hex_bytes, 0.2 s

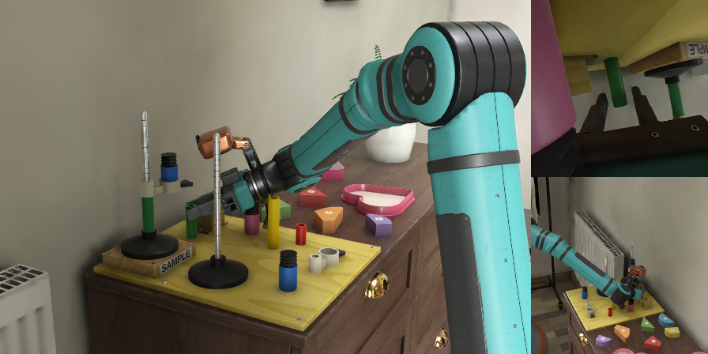R -141 435 1217, -92 37 -8, 9 0 -100, 38. Camera 493, 0 29 96, 100 -1 0

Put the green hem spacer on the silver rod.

8017FD807800800800DD1
